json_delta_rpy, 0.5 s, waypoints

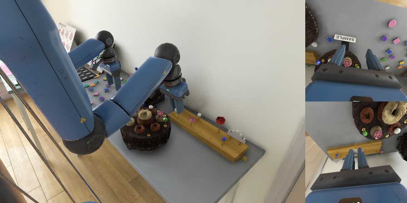R 497 -141 185, 26 2 -97, -6 100 0, 15. L 428 236 147, 7 0 -100, -5 100 0, 63. Camera 59 -595 620, 49 68 -54, 80 -59 -2

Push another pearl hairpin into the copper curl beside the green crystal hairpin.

{"right": {"position": {"x": -65.4, "y": 43.8, "z": -0.3}, "rotation": {"roll": 0.1, "pitch": 0.2, "yaw": -0.5}, "grip": 0.10}, "left": {"position": {"x": 0.4, "y": -0.4, "z": 0.4}, "rotation": {"roll": 0.1, "pitch": 0.0, "yaw": 0.3}}}
